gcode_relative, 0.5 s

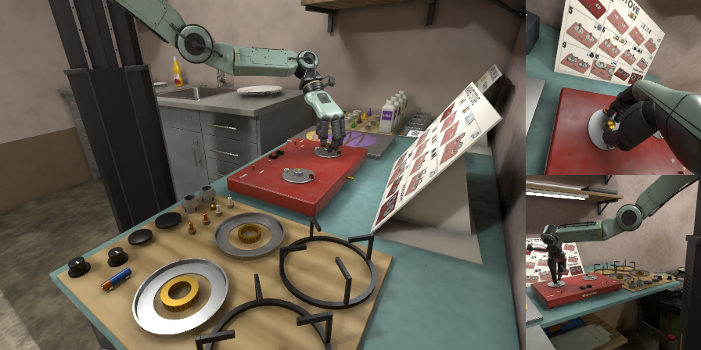R 256 662 84, 0 0 -100, 99 13 0, 28, tips 19 33 149, 31 80 150, 8 80 150, -13 48 80. Base. Camera 1005 258 373, -88 21 -43, 26 97 -4

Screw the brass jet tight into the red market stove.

G91 G1 X-0.2 Y-0.1 Z0.3 A0.2 B-0.2 C32.2 S28.1
